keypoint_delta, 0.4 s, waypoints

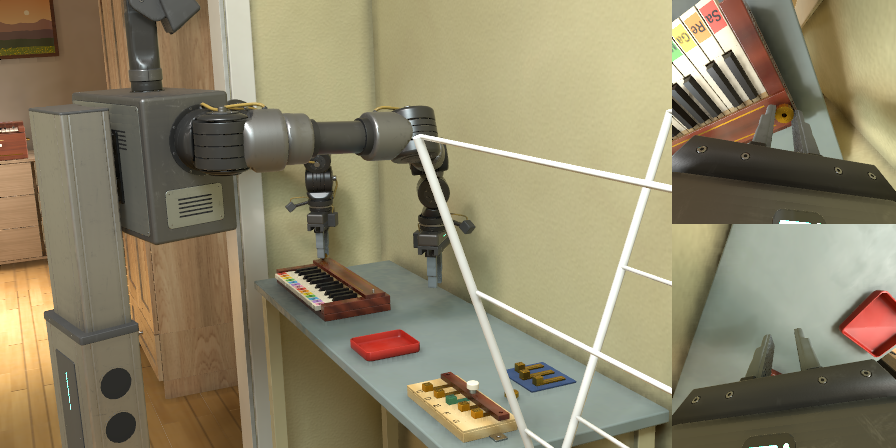R 198 571 1892, 0 100 0, -36 0 -93, 30. L -66 606 2327, 0 100 0, 29 0 96, 24. Base. Camera 677, -1 22 98, 100 5 0

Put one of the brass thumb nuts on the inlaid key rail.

R500500500499500500500499500 L499500500541500485462500515 B500500501
